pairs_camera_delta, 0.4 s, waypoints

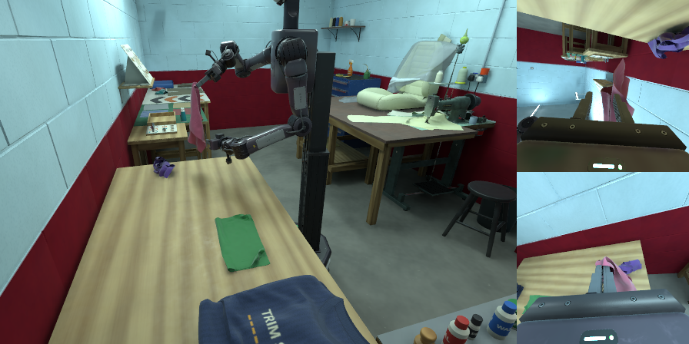R -297 -432 1424, -70 69 -18, -39 -16 91, 2. L -240 -164 1489, -58 -22 79, -81 25 -53, 38. Base. Camera 1463, 0 -91 -42

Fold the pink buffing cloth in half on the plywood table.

R: position x=+0 y=+0 z=+1 rotation rx=+0.5 ry=+0.3 rz=-0.4 grip=-1 | L: position x=-14 y=-18 z=+35 rotation rx=+3.7 ry=+0.5 rz=+3.5 | base forward=+0 left=+0 turn_left=+0.0
